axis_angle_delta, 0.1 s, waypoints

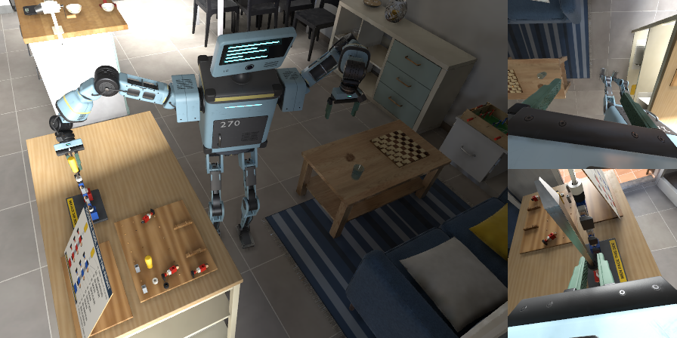R 165 -750 220, 71 18 -68, 25 -97 0, 19. L 334 367 513, 0 0 -100, 0 -100 0, 110. Base. Camera 1423 -359 1403, -67 23 -71, 25 97 8

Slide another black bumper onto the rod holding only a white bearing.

right position: 0.0 0.0 -9.4; rotation: -0.89 -0.19 0.41 0.4; gripper: 0.0
left position: 0.0 0.0 0.0; rotation: 0.53 -0.76 0.37 0.1
base: 0.0 0.0 0.0
